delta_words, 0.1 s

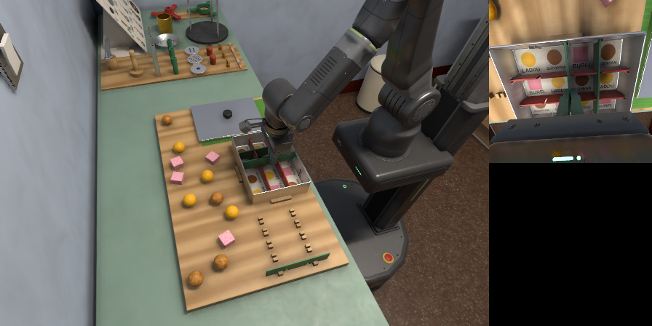R 103 686 586, 0 100 0, -28 0 96, 3. Base. Camera 749, 2 77 64, 100 -3 0

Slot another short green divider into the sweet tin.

R left 1 down 16 tipaway 0 open 15 B500500500
